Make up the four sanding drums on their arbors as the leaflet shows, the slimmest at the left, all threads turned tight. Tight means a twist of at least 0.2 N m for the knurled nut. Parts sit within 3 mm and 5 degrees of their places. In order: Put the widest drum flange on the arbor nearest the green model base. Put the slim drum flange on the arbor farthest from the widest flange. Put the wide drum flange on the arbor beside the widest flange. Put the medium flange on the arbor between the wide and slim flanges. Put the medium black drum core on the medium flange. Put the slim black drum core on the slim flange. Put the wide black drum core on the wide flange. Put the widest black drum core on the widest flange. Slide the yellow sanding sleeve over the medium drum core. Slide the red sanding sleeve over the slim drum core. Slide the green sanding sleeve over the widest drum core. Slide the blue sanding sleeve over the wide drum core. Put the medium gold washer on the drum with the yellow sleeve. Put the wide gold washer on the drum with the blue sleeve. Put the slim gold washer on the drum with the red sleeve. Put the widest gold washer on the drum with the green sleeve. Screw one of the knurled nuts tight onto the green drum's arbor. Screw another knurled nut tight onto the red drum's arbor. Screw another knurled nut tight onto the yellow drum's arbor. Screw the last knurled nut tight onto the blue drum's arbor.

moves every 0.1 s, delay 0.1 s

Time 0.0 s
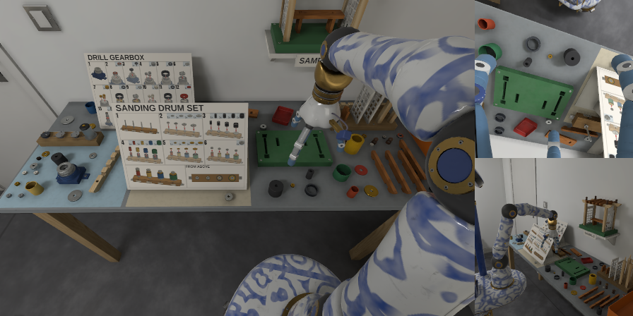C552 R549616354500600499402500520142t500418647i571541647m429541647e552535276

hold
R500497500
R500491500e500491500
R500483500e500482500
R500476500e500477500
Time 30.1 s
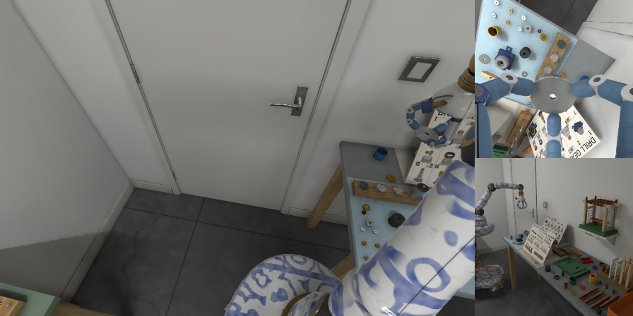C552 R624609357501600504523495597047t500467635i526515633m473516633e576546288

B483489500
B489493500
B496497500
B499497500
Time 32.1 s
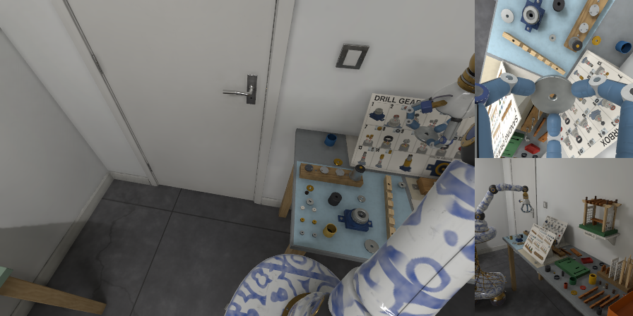C552 R625609357501600504523496597047t500467635i526515633m473516633e579546288

B499444499
B499442499
B499440499
B498439499
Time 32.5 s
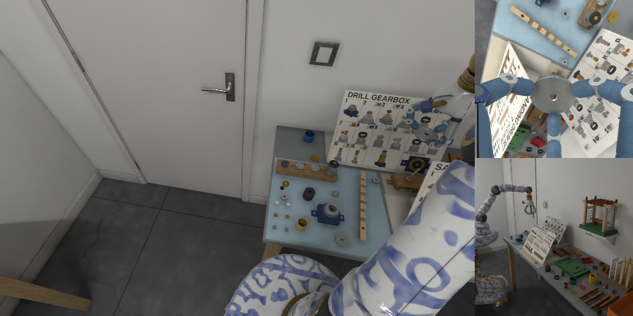C552 R625609357501600504523496597047t500467635i526515633m473516633e580546288

B498440499
B499439499
B499439499
B499438499
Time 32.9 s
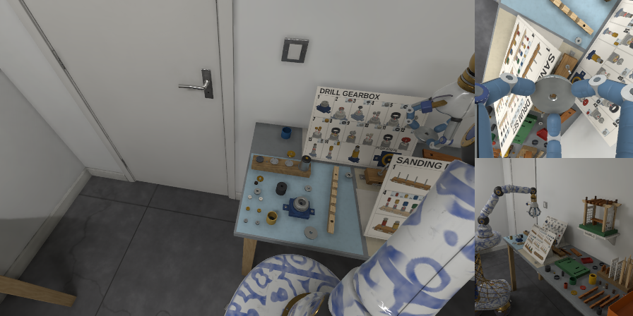C552 R625609357501600504523496597047t500467635i526515633m473516633e579546288

B499441499
B499442499
B499443499
B499444499
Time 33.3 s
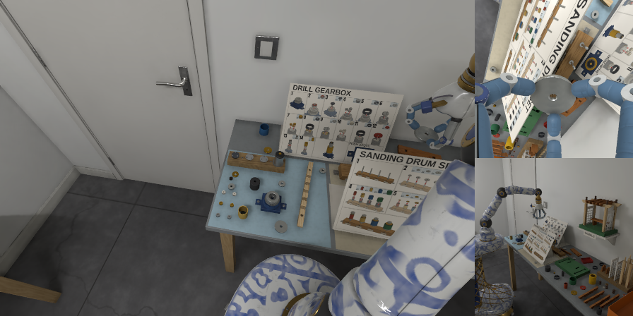C552 R624609357501600504523496597047t500467635i526515633m473516633e579546288

B499445499
B498448499
B499451499
B499453499
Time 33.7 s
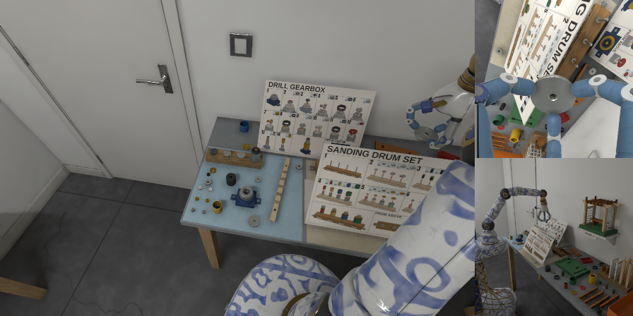C552 R624609357501600504523496597047t500467635i526515633m473516633e578546289

B499456500
B499458500
B499462499
B499466499
